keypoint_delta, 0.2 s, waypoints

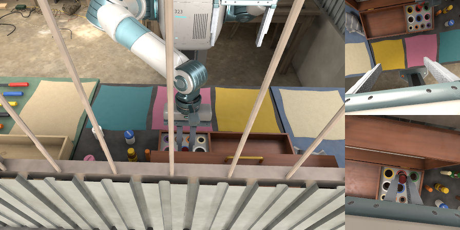R 35 645 392, -2 98 -21, -100 -1 4, 22. L 187 410 628, 0 100 0, -100 0 3, 128. Base. Camera 784, -1 77 64, 100 1 0

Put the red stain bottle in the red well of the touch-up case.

R502527498498500503507501503 L499500500501500501501499501 B501500500
